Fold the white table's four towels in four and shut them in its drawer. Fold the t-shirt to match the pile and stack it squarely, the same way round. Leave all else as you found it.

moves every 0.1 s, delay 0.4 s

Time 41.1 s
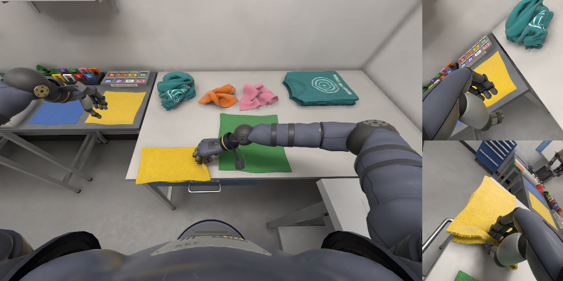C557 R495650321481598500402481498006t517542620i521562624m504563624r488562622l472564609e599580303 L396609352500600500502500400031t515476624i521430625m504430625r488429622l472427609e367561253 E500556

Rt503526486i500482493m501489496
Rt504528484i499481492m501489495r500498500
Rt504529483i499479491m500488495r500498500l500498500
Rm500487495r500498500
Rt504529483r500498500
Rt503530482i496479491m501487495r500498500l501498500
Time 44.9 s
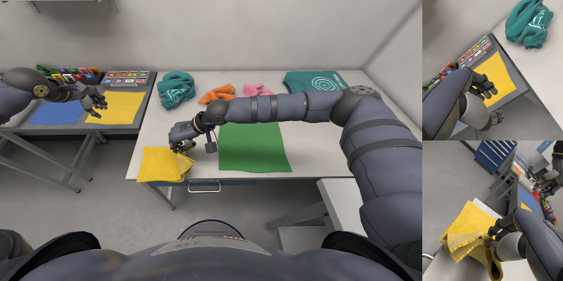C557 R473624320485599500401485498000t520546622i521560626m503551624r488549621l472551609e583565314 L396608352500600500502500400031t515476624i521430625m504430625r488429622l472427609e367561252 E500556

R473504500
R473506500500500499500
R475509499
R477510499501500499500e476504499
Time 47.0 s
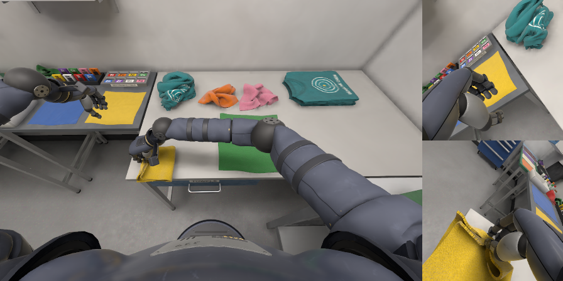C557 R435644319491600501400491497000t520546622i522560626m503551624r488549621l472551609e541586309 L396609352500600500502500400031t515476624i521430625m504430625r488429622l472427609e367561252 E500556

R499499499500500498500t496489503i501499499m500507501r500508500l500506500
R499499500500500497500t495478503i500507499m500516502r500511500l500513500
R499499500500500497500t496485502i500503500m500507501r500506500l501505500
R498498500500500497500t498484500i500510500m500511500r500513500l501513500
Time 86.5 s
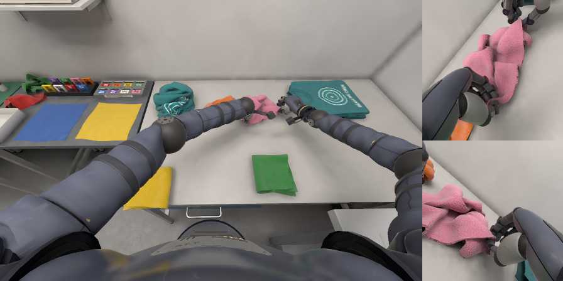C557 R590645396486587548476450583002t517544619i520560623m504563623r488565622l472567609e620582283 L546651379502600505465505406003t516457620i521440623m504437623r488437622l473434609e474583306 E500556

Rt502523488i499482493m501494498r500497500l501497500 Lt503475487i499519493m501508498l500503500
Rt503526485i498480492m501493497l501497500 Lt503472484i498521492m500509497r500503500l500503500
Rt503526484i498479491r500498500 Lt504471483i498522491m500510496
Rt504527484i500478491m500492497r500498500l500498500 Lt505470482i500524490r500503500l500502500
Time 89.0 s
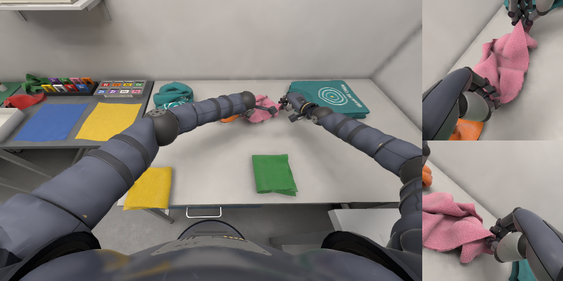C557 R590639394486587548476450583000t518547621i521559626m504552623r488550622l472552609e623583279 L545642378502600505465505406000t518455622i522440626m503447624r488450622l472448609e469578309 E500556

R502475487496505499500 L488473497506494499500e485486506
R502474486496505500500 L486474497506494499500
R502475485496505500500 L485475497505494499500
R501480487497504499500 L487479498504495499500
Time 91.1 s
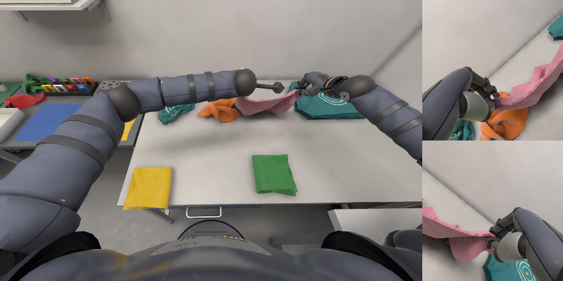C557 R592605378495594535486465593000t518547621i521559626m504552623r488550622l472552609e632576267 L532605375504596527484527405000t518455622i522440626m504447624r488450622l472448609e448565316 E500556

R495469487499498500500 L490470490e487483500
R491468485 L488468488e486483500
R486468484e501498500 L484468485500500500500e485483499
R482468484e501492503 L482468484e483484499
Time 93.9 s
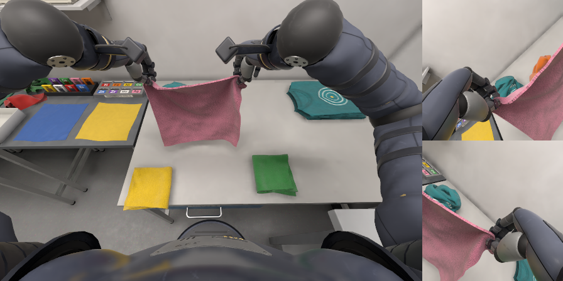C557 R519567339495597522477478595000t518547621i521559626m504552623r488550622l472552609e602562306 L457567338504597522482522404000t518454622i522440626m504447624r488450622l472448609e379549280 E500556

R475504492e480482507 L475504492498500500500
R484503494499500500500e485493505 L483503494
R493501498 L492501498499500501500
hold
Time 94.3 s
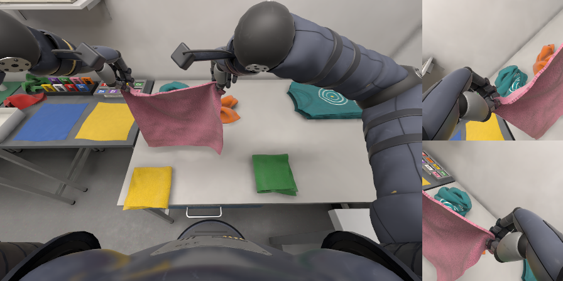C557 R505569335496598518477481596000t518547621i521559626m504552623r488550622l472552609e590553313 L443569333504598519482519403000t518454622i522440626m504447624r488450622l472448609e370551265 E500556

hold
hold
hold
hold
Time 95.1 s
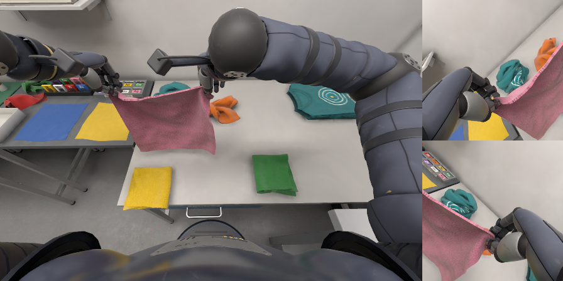C557 R499570333496598517477483596000t518547621i521559626m504552623r488550622l472552609e583548315 L437570331503599517482517403000t518455622i522440626m504447624r488450622l472448609e367551255 E500556

hold
hold
hold
hold
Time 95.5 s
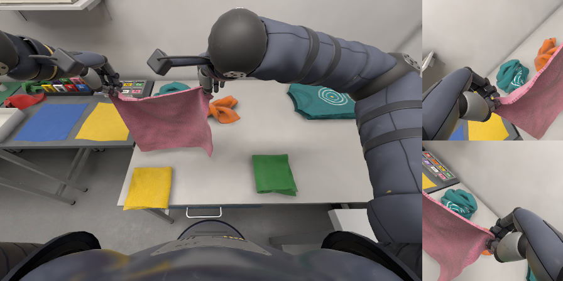C557 R499570333496598517477483596000t518547621i521559626m504552623r488550622l472552609e583548315 L437570331503599517482517403000t518455622i522440626m504447624r488450622l472448609e367551255 E500556

hold
hold
hold
hold
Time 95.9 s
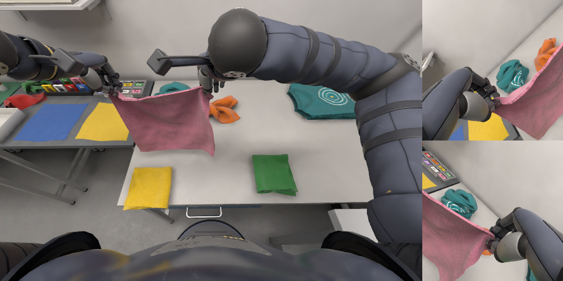C557 R499570333496598517477483596000t518547621i521559626m504552623r488550622l472552609e583548315 L437570331503599517482517403000t518455622i522440626m504447624r488450622l472448609e367551255 E500556

hold
hold
hold
hold
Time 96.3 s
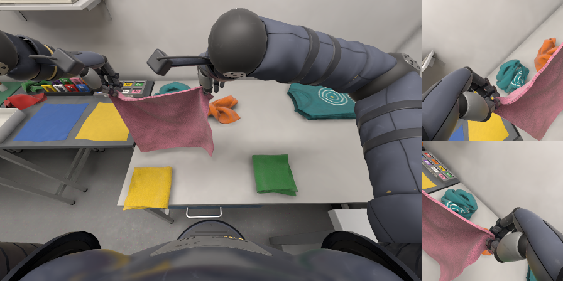C557 R499570333496598517477483596000t518547621i521559626m504552623r488550622l472552609e583548315 L437570331503599517482517403000t518455622i522440626m504447624r488450622l472448609e367551255 E500556

hold
hold
hold
hold
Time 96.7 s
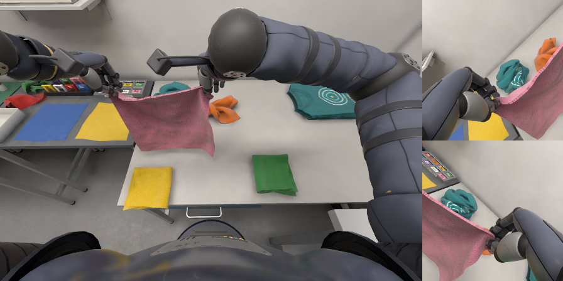C557 R499570333496598517477483596000t518547621i521559626m504552623r488550622l472552609e583548315 L437570331503599517482517403000t518455622i522440626m504447624r488450622l472448609e367551255 E500556

hold
hold
hold
hold
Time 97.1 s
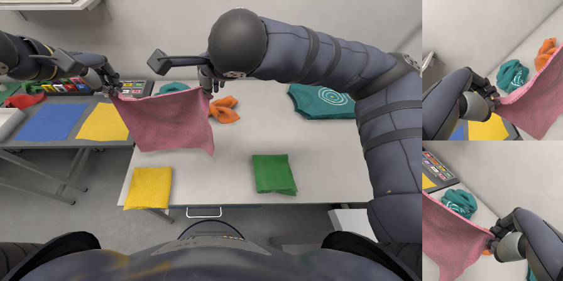C557 R499570333496598517477483596000t518547621i521559626m504552623r488550622l472552609e583548315 L437570331503599517482517403000t518455622i522440626m504447624r488450622l472448609e367551255 E500556

hold
hold
hold
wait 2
R501501499500498500500 L500501499
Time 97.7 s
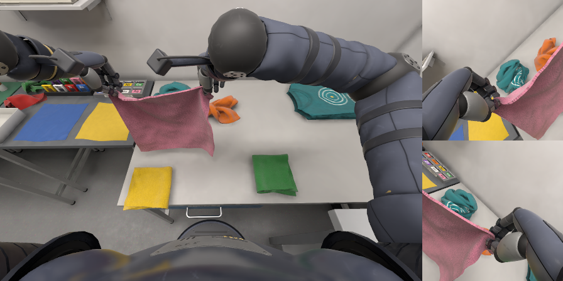C557 R499570333496598517477483596000t518547621i521559626m504552623r488550622l472552609e583548315 L437570331503599517482517403000t518455622i522440626m504447624r488450622l472448609e367551255 E500556

R501502499500496500500 L499503499
R502504498500494500500 L499505499
R502507498500492500500 L499507498
R502509499500492500500 L499508498
R502510499500492500500 L499509499
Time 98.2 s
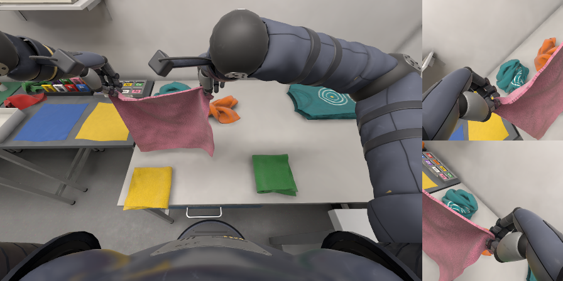C557 R499570332496598517475483595000t518547621i521559626m504552623r488550622l472552609e584548315 L437570331503599517482517403000t518455622i522440626m504447624r488450622l472448609e367551255 E500556

R501511499500492500500 L499511500
R501512500500492501500 L499512500
R501513500500492501500 L500513499
R501514501500492500500 L500514500
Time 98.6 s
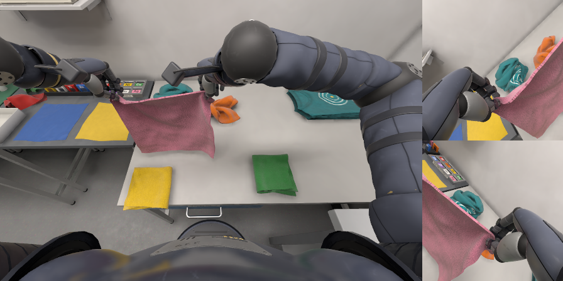C557 R499573332494598516465483592000t518547621i521559626m504552623r488550622l472552609e588551314 L436573331503599517482517403000t518455622i522440626m504447624r488450622l472448609e367551253 E500556

R501516505500493500500 L500517505
R500519510500495500500 L500519510
R500520514500496500500 L500520514
R500520516499496500500 L500520516
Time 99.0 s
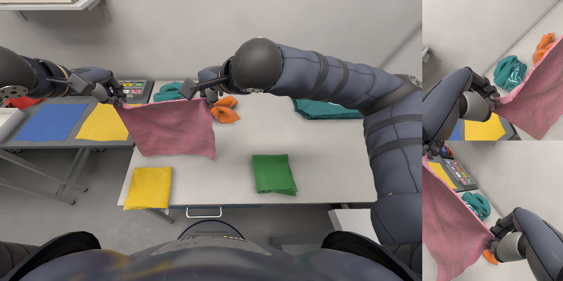C557 R500580332491598516452482586000t518547621i521559626m504552623r488550622l472552609e594558311 L436580331503599517482517403000t518455622i522440626m504447624r488450622l472448609e366553251 E500556

R500518517 L500518517
R500517517 L500516516
R500516517e502506498 L500515517
R500515517 L499515518
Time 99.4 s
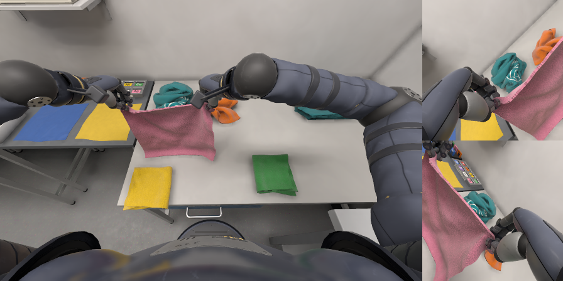C557 R500587336491599515447483583000t518547621i520559626m504551623r488550622l472552609e596562309 L436587335503599517482517403000t518455622i522440626m504447624r488450622l472448609e367554253 E500556

R501514519 L500515519
R500515519 L500515519
R500514519 L500515518
R500514518 L500514518
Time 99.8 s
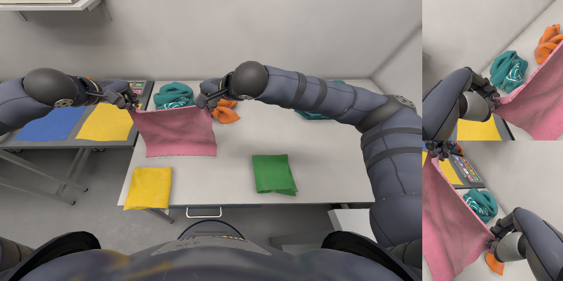C557 R499595344491599514446483582000t518547621i520559626m505551623r488550622l472552609e597566309 L435595343503599516482517403000t518455622i522440626m504447624r488450622l472448609e368557258 E500556

R500515518 L500514518
R500515518 L500515518
R500515518 L500515518
R500516517 L500515517
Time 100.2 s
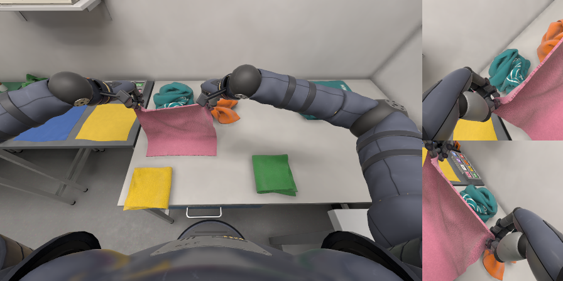C557 R499601353491599514446483582000t518547621i520559626m504551623r488550622l472552609e596569308 L435602351503599516482517403000t518455622i522440626m504447624r488450622l472448609e370560263 E500556

R500516517 L500516517e506504511
R500515518 L499516518
R500515518e494503502 L500514518
R500515517e495501502 L500515517
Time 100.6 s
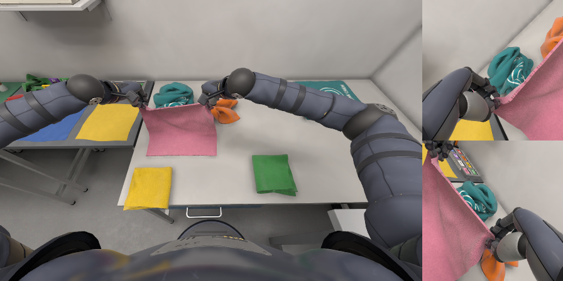C557 R499608361491599514446483583000t518547621i520559626m505551623r488550622l472552609e594572308 L435608359503599516482517403000t518455622i522440626m504447624r488450622l472448609e373564268 E500556

R500511513e495503501 L500512513
R500507508e497504500 L500508509
R500504504
R501501501501500500500
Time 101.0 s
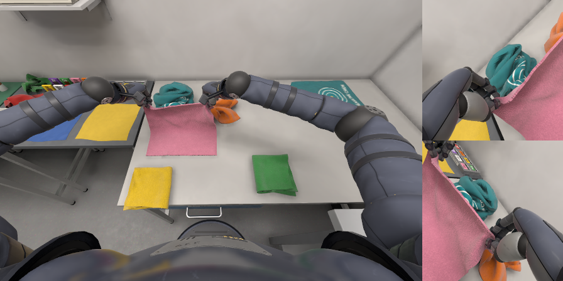C557 R499615368491599514446483582000t518547621i520559626m505551623r488550622l472552609e591575309 L435615367503599516482517403000t518455622i522440626m504447624r488450622l472448609e376566274 E500556

L500499500
hold
hold
hold
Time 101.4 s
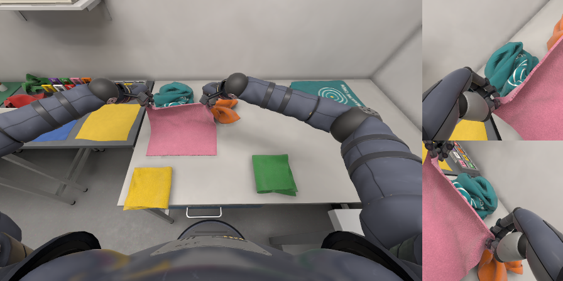C557 R499618372491599514446483582000t518547621i520559626m505551623r488550622l472552609e589576309 L435618370503599516482517403000t518455622i522440626m504447624r488450622l472448609e378568276 E500556

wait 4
R501503495501500501500 L500503495501498500500
R502507489 L501507489502496499500
R502510483502500502500 L501510482503496499500
R501511479503501502500 L500511479503496500500
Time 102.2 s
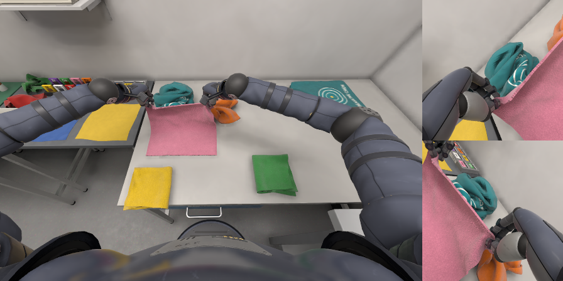C557 R499618372491598515446483582000t518547621i520559626m505551623r488550622l472552609e590576309 L435618371503599517482517403000t518455622i522440626m504447624r488450622l472448609e378568276 E500556

R501512477503502502500 L500512477503497500500
R501513477503503502500 L501513477504499499500
R500513477503504502500 L501513477504500499500
R500513477503504501500e505514490 L500513477503500500500
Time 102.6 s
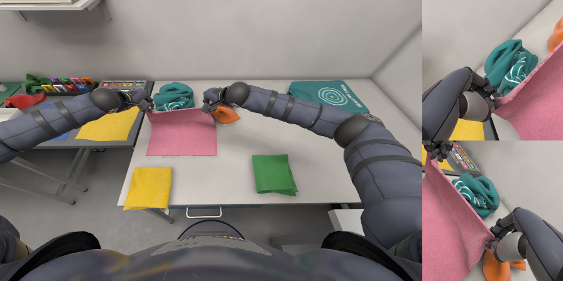C557 R500621366488598517447479582000t518547621i520559626m505551623r488550622l472552609e592579307 L435621365503598520487520403000t518455622i522440626m504447624r488450622l472448609e376569273 E500556

R500513478503503501500 L500513478503500500500
R500514479503503502500 L500515479503500499500
R501517479503504502500 L500516479503500499500
R501517480503504501500 L500516480504500500500
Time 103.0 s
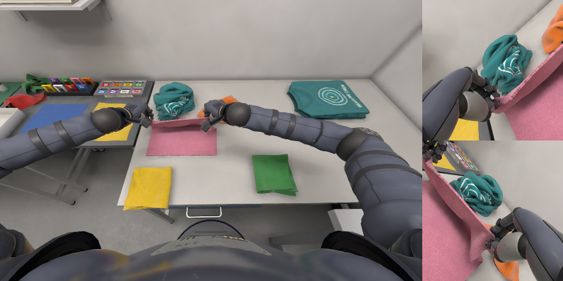C557 R500627357487596523452474584000t518547621i520559626m504551623r488550622l472552609e596586302 L435627355503597526489526404000t518455622i522440626m504447624r488450622l472448609e373572266 E500556

R500517480503504501500 L500517481504500500500
R500518481503504502500 L500518482503500499500
R500519483503504501500e498517487 L501519483502500499500
R500519485502504501500e497515489 L501519485502500500500
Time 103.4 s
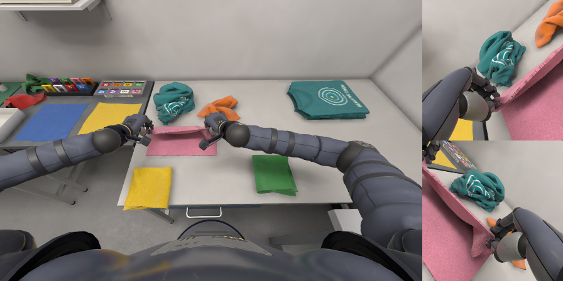C557 R500633347486595528457469585000t518547621i520560626m504552623r488550622l472552609e597594297 L436633346504595531489531406000t518455622i522440626m504447624r488450622l472448609e371573259 E500556

R500516489502504501500l500499500e496513490 L500517488502500500500e500504496
R500512493e497509492 L500512492
R500506496501501500500e498504496 L500505497
R500502498500501500500 L500502499
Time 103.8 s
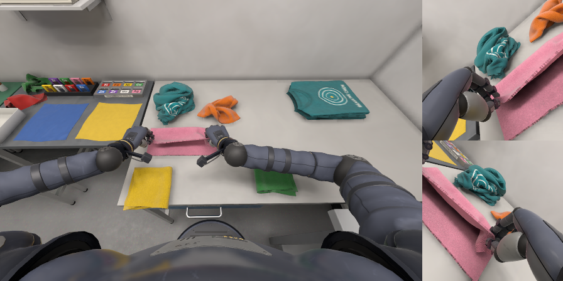C557 R500641340486593533463464586000t518547621i521560626m504552623r488550622l472552609e597602291 L436641339504594535489535407000t518454622i522440627m504447624r488450622l472448609e370576254 E500556

R500500500
hold
hold
hold
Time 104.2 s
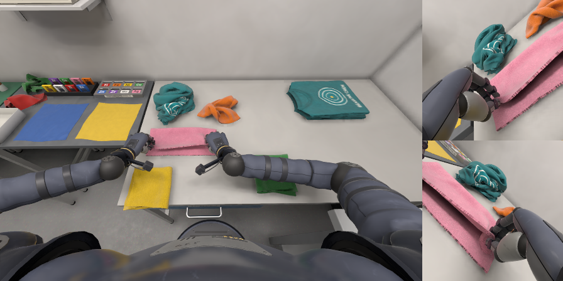C557 R500646337486593535466462586000t518547621i521560626m504552623r488550622l472551609e596606287 L436646336504593537489537408000t518454622i522440627m504447624r488450622l472448609e370577253 E500556

R500500498499500500500 L500500497
R500501496498500499500 L500501495499500500500
R500501494 L500501493498500500500
R500501494498500500500 L500501494498500500500
L500501496
hold
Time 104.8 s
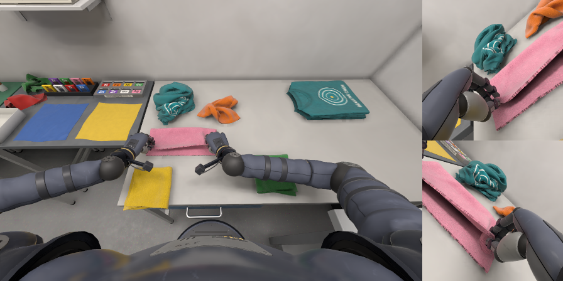C557 R500646337486593534466463587000t518547621i521560626m504552623r488550622l472551609e596606287 L436646335504593536489537408000t518454622i522440627m504447624r488450622l472448609e370577252 E500556

hold
hold
hold
R500499500499500499500t502528484i499474489m500493497l500501500 L500499500498500501500t503469481i497527488m500509495
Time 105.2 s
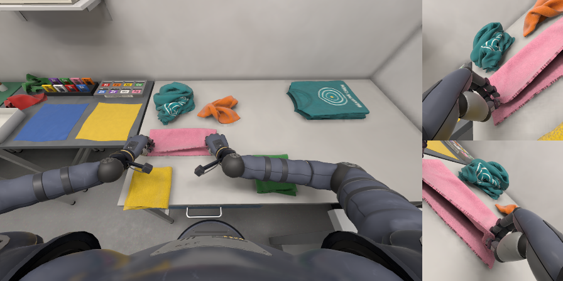C557 R500646335487594532466466588000t518547621i521560626m504552623r488550622l472551609e596606287 L436646333505594534489535407000t518454622i522440627m504447624r488450622l472448609e370577252 E500556

R500498500497500498500t500513494i500484494m500499499r500505500l500505500 L500498500495500501500t500485492i498517493m500503498r500496500l500496500
R500498501494500498500t497494502i500496498m500506501r500508500l500508500 L500498501494500501500t498504501i499505498m500496501r500492500l499493500
R500498501493500498500t497487503i500499499m500507502r500508500 L500498502493500501500t497511502i498501499m501494501r500492500l500492500
R500497501493500497500t496479503i499505499m500514502r500508499l500512500 L500497501492500501500t497519503i499494499m501487501r500491499l500489500
R499497500492500497500t496484502i500503499m500509501r500505500l500505500 L500497500492500501500t497514502i499497499m501493500r500495500l501495500
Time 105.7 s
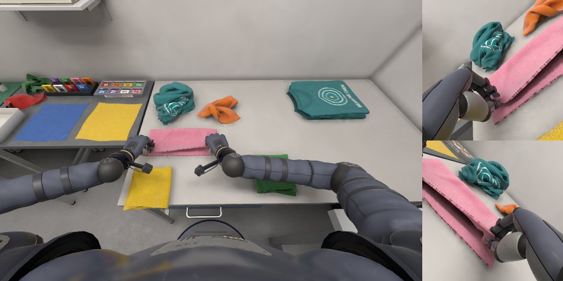C557 R501646335488594531466467588000t518547621i521560626m504552623r488550622l472551609e596606287 L436646333504594533489533406000t518455622i522440627m504447624r488450622l472448609e370576252 E500556

R499497498492500497500t499486501i500510500m500511500r500510500l500511500 L501497498492500501500t499514501i500490500m500490500r500490500l501490500
R499497497493500497500t500498500i500503500m500502500r500506500l500504500 L501497497492500501500t500502500i500497500m500498500r500494501l501495500
R500498496494500498500t501493500i500509500m500507500r500511500l501510500 L500497497494500501500t500507499i500491500m499492500r500489500l500489500
R500498497496500499500i500506500m500505500 L501498497496500501500t500504500
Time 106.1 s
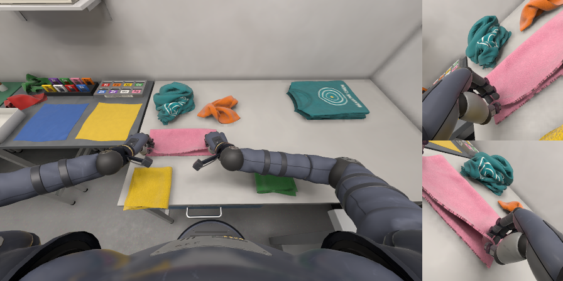C557 R501645335491597522465476591008t516536624i521560625m504559625r488558622l472560610e594604290 L436646333503597523489523403009t516464624i521440625m504440625r488442621l472439609e370575254 E500556

Rt500495500 Lm500495500
hold
hold
hold
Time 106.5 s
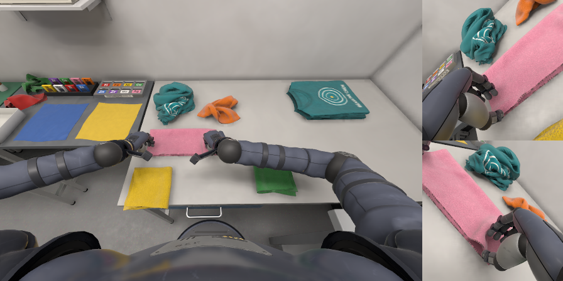C557 R500644333495599511464488593028t515525624i521568625m504568625r488568621l472570610e592602293 L436644332502599512488512401027t515475625i521432625m504432625r488432622l473430609e370573256 E500556

R502489495497498498500e502491507 L498489494497500500500
R503479490495495498500e505485510 L497478490494500500500
R504477494496489499500 L494474494495499501500
R506480501498484499500t500501500i500499500m500499500r500499500 L493475500497498501500
R506483507500482500500 L491477504497497500500
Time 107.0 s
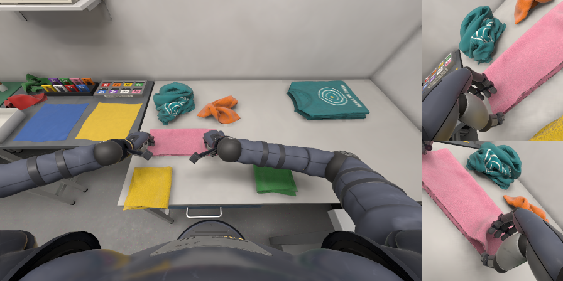C557 R500644333496599510464489593038t515520624i521573625m504573625r488573622l473575610e592602294 L436644331501599510488510401037t515479625i521427625m504427625r488427622l472424609e370573256 E500556

R505487510500482500500i499500500m500499500l499499500 L489481505497497500500
R505492511500482500500i500499500 L488483505498498500500
R504495510500482501500t500501500 L486484505498498500500l500501500
R504498509500482502500 L484483505499498500500
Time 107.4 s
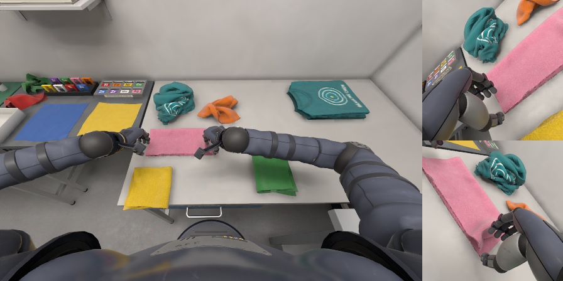C557 R502635331498600504450495586037t515520624i521573625m504573625r488573622l473575610e597594297 L434634329500600504490504401037t515479625i521427625m504427625r488427622l472424609e368567255 E500556

R504500509501482502500r500499500 L483483505500498500500t500499500i500501500m500501500r500501500
R504501509501481502500m500499500 L480484505500498500500
R504502509501481502500m500499500l501499500 L477484505500498500500t500498500i500499500m499500500l500501500
R504502510501482502500t500505499i500498500 L474485505500498501500t500499500i500501500m500501500r500501500
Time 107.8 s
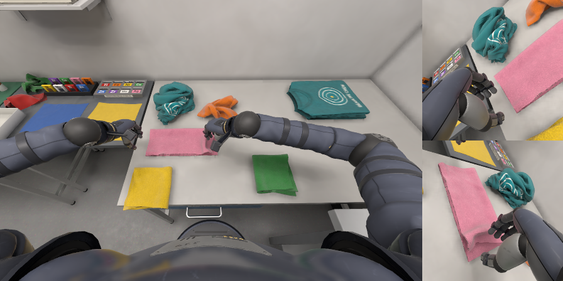C557 R504631335496600504428495569035t515521624i521572625m504572625r488573622l472574610e602586298 L428626330500600500494500400037t515479625i521427625m504427625r488427622l472425609e367563252 E500556

R504503510501482502500t500501500i499500500r500499500 L473486506500498500500i500499500m500499500r500501500
R503504510501482502500t500505500i500498500m500499500 L471486506500498500500t501495499i500502500m500501500
R503506510500482502500t500499500i500499500m500500501 L469486505500498500500t500499500i500502500m500502500r500501500l500501500
R502508510501481502500t500499500i501500500m500499500 L467487505500498500500t500495499i500502500m500501500
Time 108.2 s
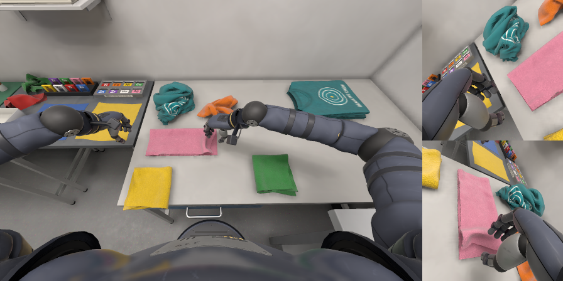C557 R506632339492600503410491543034t515522624i521571625m504571625r488572622l472574610e606580299 L418618333500600500497500400035t515478625i521427625m504428625r488428621l472426609e365558246 E500556

R502510510501482502500 L466489506500498500500t500501500m500502500r500501500
R502509508500486501500 L472491505500498500500m500501500
R502507506500490501500 L480494504
L490497502
